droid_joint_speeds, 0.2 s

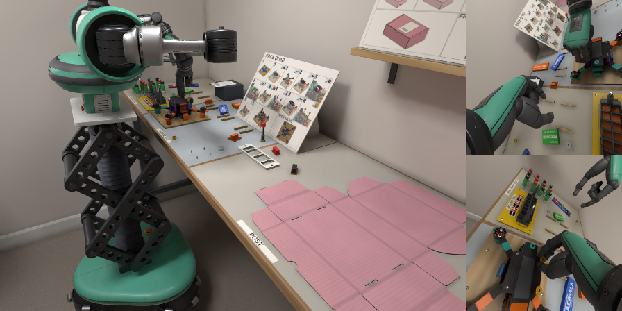R joints 92 17 -101 112 67 -46 27, 322 150 92, 0 -1 -100, 22 97 -1, 7, tips 14 36 124, 23 57 125, 6 59 124, -10 41 57, -21 40 52. L joints 99 101 -92 118 113 -62 -38, 382 355 185, 0 0 -100, -63 77 0, 21, tips 15 -22 125, 15 -72 125, 6 -43 74, -10 -40 66, -22 -39 60. Torso joints 295. Base. Camera -97 -1147 494, 41 78 -47, 89 -46 -1

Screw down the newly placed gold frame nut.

[-0.52, -0.23, 0.33, 0.29, -1.43, -1.48, 2.35, 1.00, 0.000, 0.000, 0.000, 0.000, 0.000, 0.000, 0.000, 0.000, 0.000, 0.000, 0.000, 0.000, 0.000, 0.000, 0.000, 0.00, 0.01, -0.01, -0.01, 0.01, 0.01, -0.02, 0.78, 0.000, 0.000, 0.000, 0.000, 0.000, 0.000, 0.000, 0.000, 0.000, 0.000, 0.000, 0.000, 0.000, 0.000, 0.000, 0.002, 0.000, 0.000, 0.00]
